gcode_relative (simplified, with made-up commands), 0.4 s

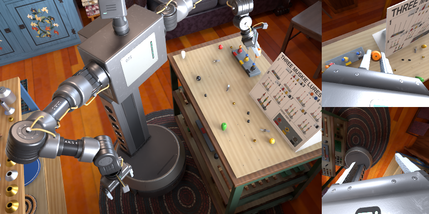R 366 -430 241, 0 0 -100, 0 -100 0, 110. L 439 560 253, 48 19 -86, 38 -93 1, 25. Base. Camera 857 -604 1355, -44 41 -80, 76 64 -9

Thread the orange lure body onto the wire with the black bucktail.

T2 G91 G1 X-28.4 Y62.5 Z5.9 A0.0 B0.1 C4.4 S21.9
